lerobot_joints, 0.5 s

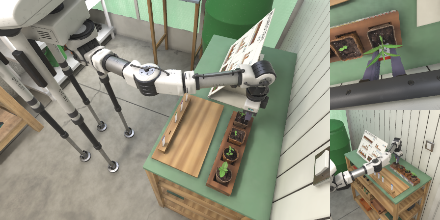R joints 26 96 -87 44 91 -91 27, 950 -41 108, 10 0 -99, 15 99 2, 21. Torso joints 648. Base. Camera 798 -558 802, -21 53 -82, 95 31 -5
{"j1.pos": 25.9, "j2.pos": 96.2, "j3.pos": -87.3, "j4.pos": 44.5, "j5.pos": 90.8, "j6.pos": -90.7, "j7.pos": 27.5, "grip.pos": 20, "t1.pos": 647.9, "forward.pos": 0.0, "left.pos": 0.0, "turn_left.pos": 0.0}

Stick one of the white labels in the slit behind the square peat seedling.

{"j1.pos": 25.8, "j2.pos": 96.2, "j3.pos": -87.3, "j4.pos": 44.4, "j5.pos": 90.8, "j6.pos": -90.7, "j7.pos": 27.5, "grip.pos": 30, "t1.pos": 647.9, "forward.pos": -0.1, "left.pos": 0.1, "turn_left.pos": 0.0}
